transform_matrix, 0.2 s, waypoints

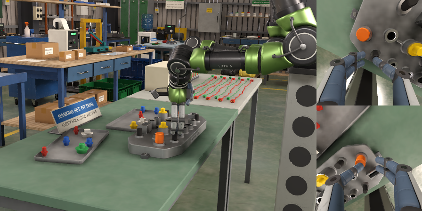R 394 -182 89, -2 -7 -100, -42 -91 7, 27, tips 0 -22 144, 12 22 146, -12 22 147. L 260 183 81, -3 6 -100, 50 -86 -7, 17, tips 0 17 144, 12 -17 147, -12 -18 147. Base. Camera -223 1313 430, 43 -88 -22, -90 -44 3
right matrix: 0.909 -0.416 -0.024 0.394 -0.417 -0.906 -0.066 -0.182 0.006 0.070 -0.997 0.089; gripper: 0.027; thumb: 0.000 -0.022 0.144; index: 0.012 0.022 0.146; middle: -0.012 0.022 0.147
left matrix: 0.865 0.502 -0.029 0.260 0.503 -0.862 0.061 0.183 0.006 -0.067 -0.998 0.081; gripper: 0.017; thumb: 0.000 0.017 0.144; index: 0.012 -0.017 0.147; middle: -0.012 -0.018 0.147
base: 0.000 0.000 0.000

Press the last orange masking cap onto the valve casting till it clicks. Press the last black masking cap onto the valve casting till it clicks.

right matrix: 0.908 -0.417 -0.040 0.391 -0.418 -0.905 -0.082 -0.184 -0.002 0.091 -0.996 0.075; gripper: 0.030; thumb: 0.000 -0.025 0.146
left matrix: 0.864 0.501 -0.044 0.257 0.503 -0.861 0.074 0.185 -0.001 -0.087 -0.996 0.068; gripper: 0.019; thumb: 0.000 0.018 0.146
